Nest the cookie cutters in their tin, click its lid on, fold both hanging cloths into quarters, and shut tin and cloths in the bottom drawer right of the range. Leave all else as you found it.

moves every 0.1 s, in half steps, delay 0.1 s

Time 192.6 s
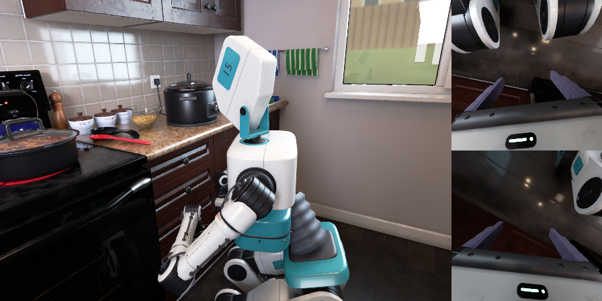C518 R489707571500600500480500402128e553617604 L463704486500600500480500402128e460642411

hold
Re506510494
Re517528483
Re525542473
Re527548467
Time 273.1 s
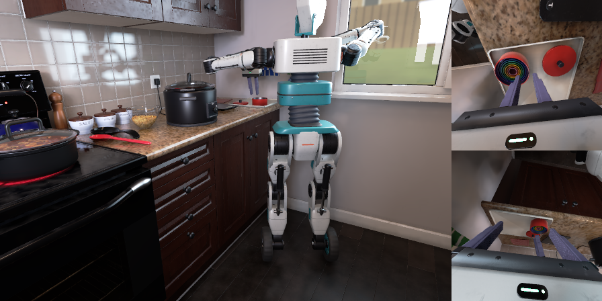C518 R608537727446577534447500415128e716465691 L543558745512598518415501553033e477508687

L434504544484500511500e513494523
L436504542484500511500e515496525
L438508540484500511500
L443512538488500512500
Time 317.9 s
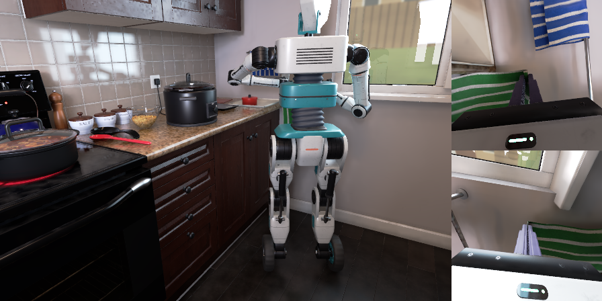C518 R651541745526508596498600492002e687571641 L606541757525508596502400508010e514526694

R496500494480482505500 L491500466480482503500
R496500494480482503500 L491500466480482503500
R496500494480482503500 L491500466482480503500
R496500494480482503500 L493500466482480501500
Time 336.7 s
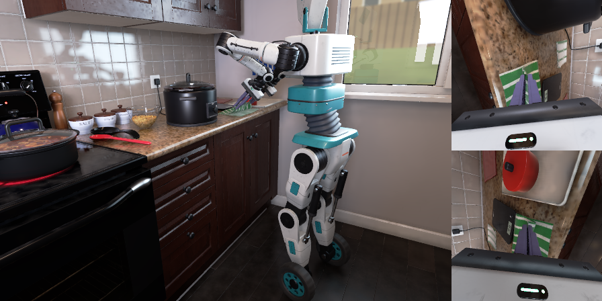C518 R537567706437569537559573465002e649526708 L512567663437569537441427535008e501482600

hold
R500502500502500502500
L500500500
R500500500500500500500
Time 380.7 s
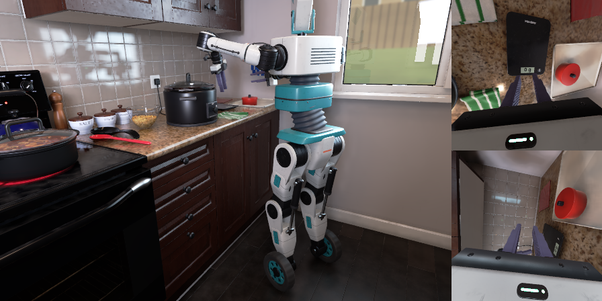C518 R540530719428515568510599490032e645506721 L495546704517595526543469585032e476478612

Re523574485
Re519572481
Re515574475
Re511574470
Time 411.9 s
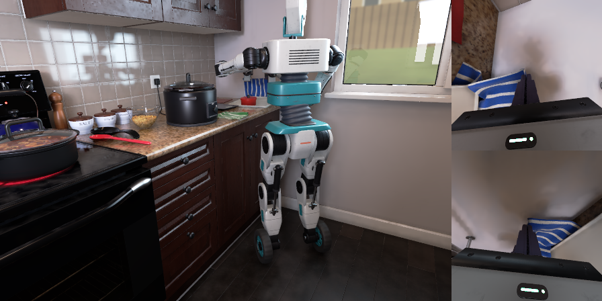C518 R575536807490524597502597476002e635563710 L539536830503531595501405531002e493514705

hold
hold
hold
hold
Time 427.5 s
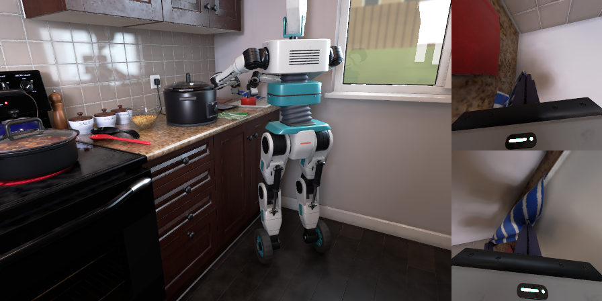C518 R543574805487565575511576436002e621538729 L514556828500530595499405530002e486531694

L496500504
L494498506
L494498506
L494498504
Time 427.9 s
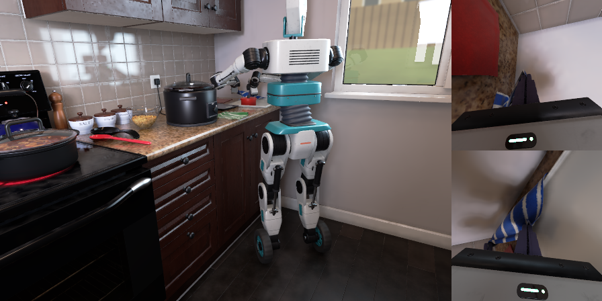C518 R542574805487565575511576436002e621538729 L513556828500530595499405530002e486531694

L494498504
R502514500 L494496506502500500500
R502516500 L492496506
L490496506
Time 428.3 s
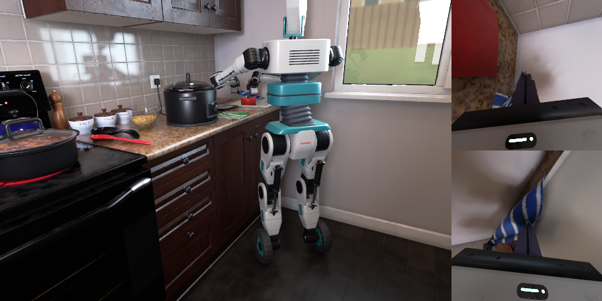C518 R542574805487565575511576436002e621538729 L513555829501529596499404530002e486530694

L490496506
L490496506
L490496506
L490496506
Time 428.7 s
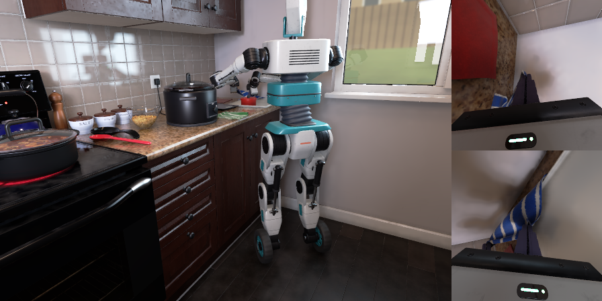C518 R542574805487565575511576436002e621538729 L512555829501530596499404530002e486530694

L488496506
L488494506
L486494505
L486494507
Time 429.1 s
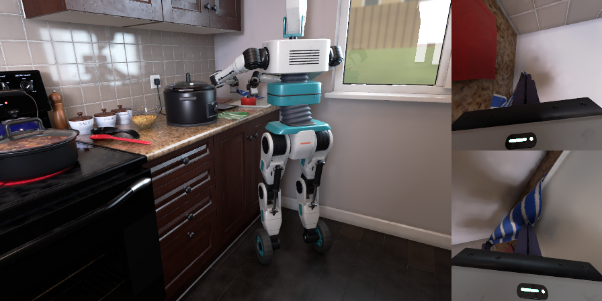C518 R542574805486565575511576436002e621538729 L511554830501530595499405530002e486529695

R506518498 L486494507
L500502502500500500500
L498502500500498500500
L494500500502496502500
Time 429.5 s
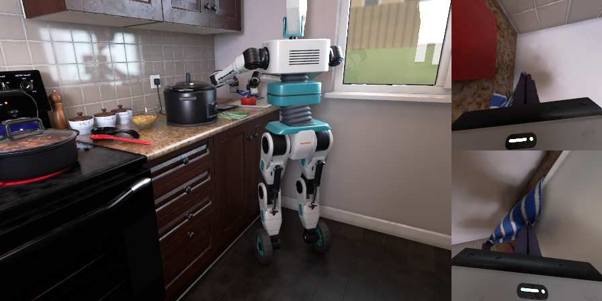C518 R542574806486565575511576436002e621538729 L512554830502530595498405530002e486528695

L494498502
hold
hold
hold
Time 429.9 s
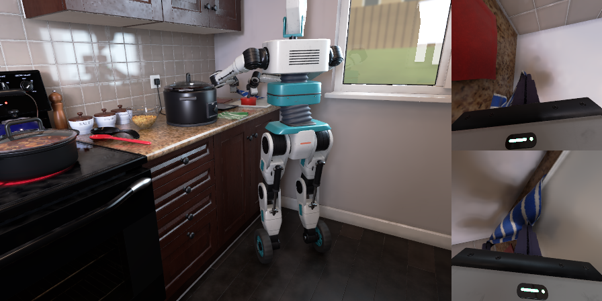C518 R542574806486565575511576436002e621538729 L512554830501530595499405530002e486529695

hold
L496498502500500500500
L496496500500502502500
L498494500498506502500
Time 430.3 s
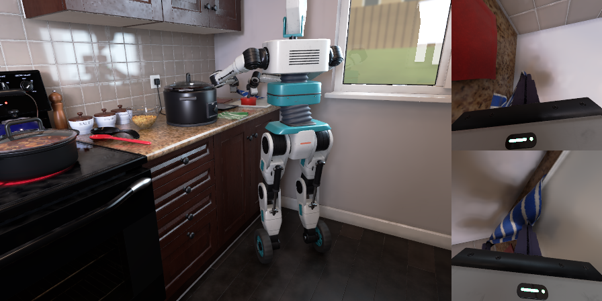C518 R542574806486565575511576436002e621538729 L512554829502530595499405530002e486529695

L500492500498508502500
L502492500498510502500
L504490500498512500500
L504492500496512500500
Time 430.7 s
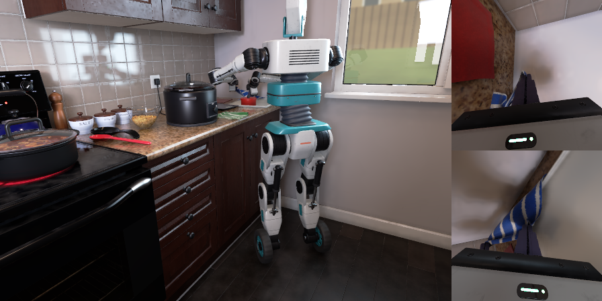C518 R542574806486565575511576436002e621538729 L513552829510532594503405532002e482523695

L504492498496512502500
L504492498496514502500
L504492498496514502500
L506494496496512502500
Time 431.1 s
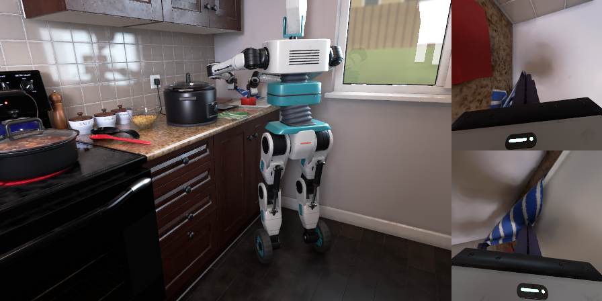C518 R542574806486565575511576436002e621538729 L514551828519535592507406534002e480513696

L508494496496512502500
L514496497496514500500
L508494498496512500500
L504492498496510502500
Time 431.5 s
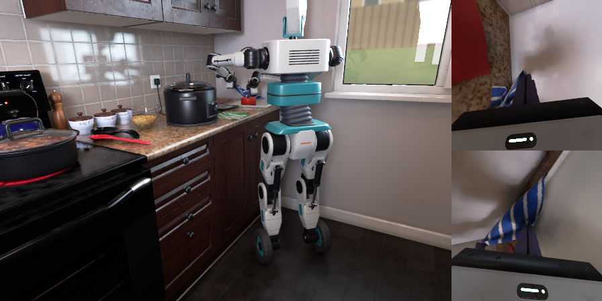C518 R542574806486565575511576436002e621538729 L517549827527537589511407535002e482497699

L502490498496510504500
L500490498496510504500
L504492498496512504500
L508494498496512502500e520480509
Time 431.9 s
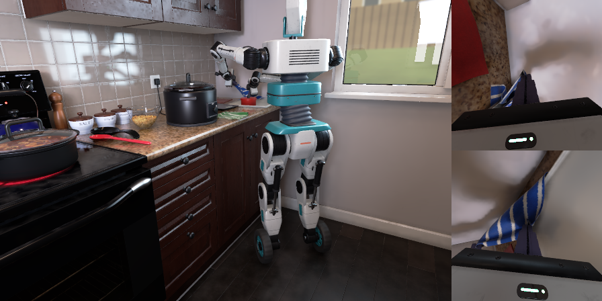C518 R542574805486565575511576436002e621538729 L517547827533539586515408536002e489486703

L510496498496510502500e508494504
L508496498496510502500e504498500
L508494496496512502500e504500502
L510494496496512502500e506500506
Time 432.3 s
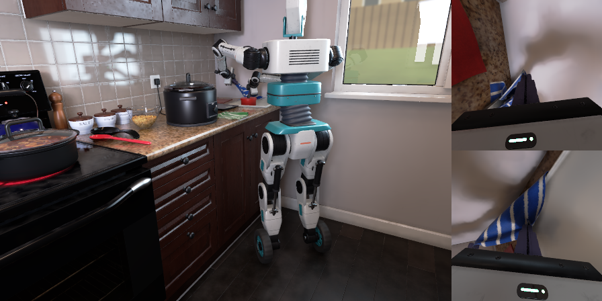C518 R542574805486565575511576436002e621538729 L520545826540542581519409538002e492483704

L510494498496512502500e506502504
L508494498496510502500e506500504
L506496498496510502500e506502504
L506496498498508502500
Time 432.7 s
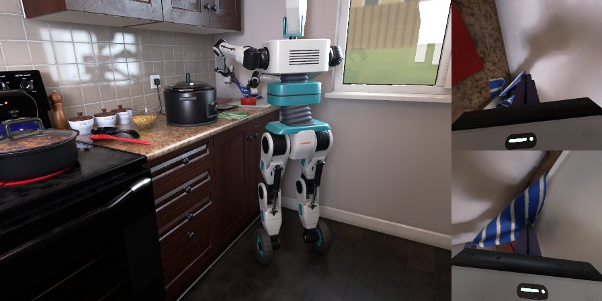C518 R542574805486565575511576436002e621538729 L522543825547546576525411539002e493483705

L504498498498506502500
L502498500
L502500502500502500500
hold
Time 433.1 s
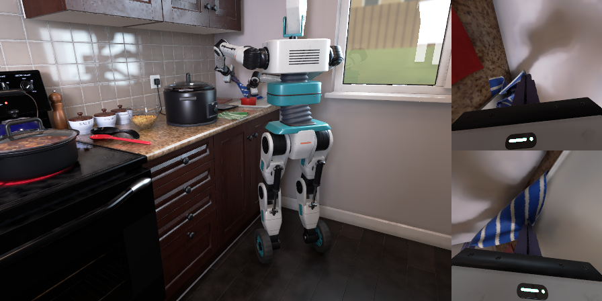C518 R542574805486565575511576436002e621538729 L522543825549547574526411538002e494483706

hold
hold
hold
hold
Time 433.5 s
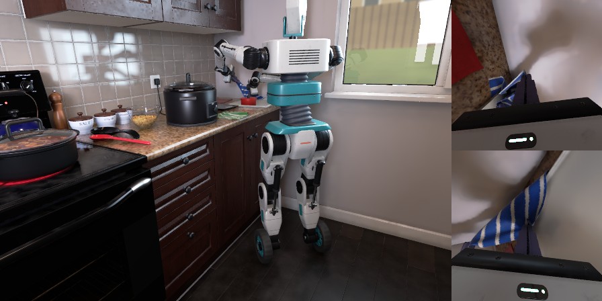C518 R542574805486565575511576436002e621538729 L522543825549546574526411538002e494483706

hold
L498502502
hold
hold
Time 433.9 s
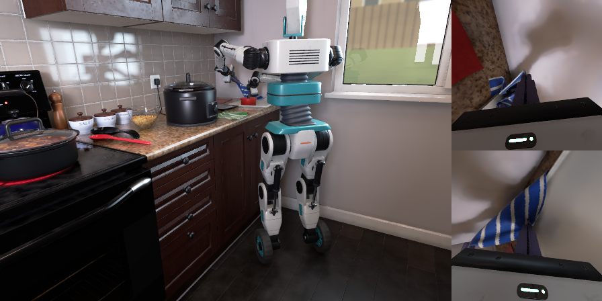C518 R542574805486565575511576436002e621538729 L522543825549546574526411538002e494483706

hold
R506514498 L502498502e496504500
R508508496 L506496502e496502498
R508502496 L506494498498500500500e496496498
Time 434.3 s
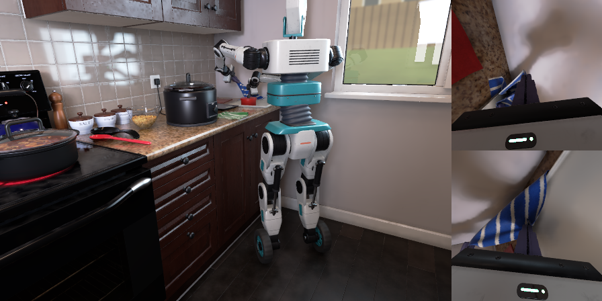C518 R542574805487565575511576436002e621538729 L523543825549547574526411538002e494484705

R506494496498502500500 L508490498e496494496
R506486496502502500500 L510488498e498492498
R506478498 L510488496500502500500e498492496
R504478498 L510488496e498492496
